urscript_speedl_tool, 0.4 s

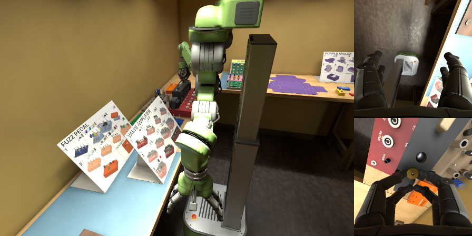R 37 535 1558, -1 100 3, -97 -1 -24, 19, tips 18 -18 146, 18 17 146, -18 8 143, -18 -7 144. L 31 518 337, 0 100 0, -98 0 18, 126, tips 18 74 147, 18 -74 147, -18 -74 147, -18 74 147. Base. Camera 722, -2 51 86, 100 4 0

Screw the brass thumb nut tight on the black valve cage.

speedl(in_tool([0.015, -0.034, 0.000, 0.07, -0.01, 2.10]), a=5) # right
rq_move(246) # right
set_thumb([0.000, 0.013, -0.004]) # right
set_index([0.000, -0.016, -0.007]) # right
set_middle([0.000, -0.018, -0.008]) # right
set_ring([0.000, 0.017, -0.007]) # right
speedl(in_tool([0.000, 0.000, 0.000, 0.00, 0.00, 0.00]), a=5) # left
rq_move(0) # left
set_thumb([0.000, 0.000, 0.000]) # left
set_index([0.000, 0.000, 0.000]) # left
set_middle([0.000, 0.000, 0.000]) # left
set_ring([0.000, 0.000, 0.000]) # left
set_base([0.000, 0.000, 0.000])
